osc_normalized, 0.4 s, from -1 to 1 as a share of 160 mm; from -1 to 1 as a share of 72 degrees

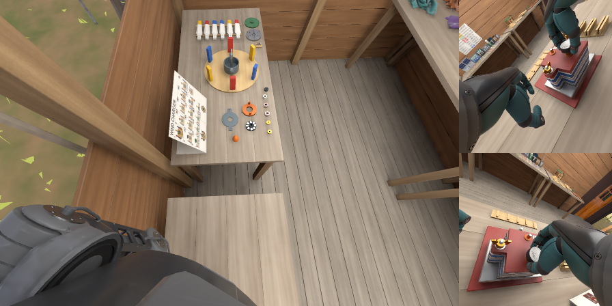R -317 -291 156, 1 -1 -100, 4 -100 1, 31, tips 15 22 124, 24 67 125, 6 68 125, -10 43 56. L -175 -206 146, 0 1 -100, 2 100 1, 18, tips 17 -24 107, 17 -70 108, 6 -43 74, -10 -40 66. Base. Camera 208 24 998, 30 15 -94, 44 -90 0

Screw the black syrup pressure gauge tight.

[0.005, -0.002, 0.005, 0.001, 0.001, 0.403, 0.13, -0.005, -0.113, 0.016, 0.008, 0.084, 0.011, 0.000, 0.087, 0.015, 0.000, -0.008, 0.010, 0.000, 0.000, 0.000, 0.000, 0.000, 0.000, 0.63, 0.000, 0.000, 0.000, 0.000, 0.000, 0.000, 0.000, 0.000, 0.000, 0.000, 0.000, 0.000, 0.000, 0.000, 0.000]
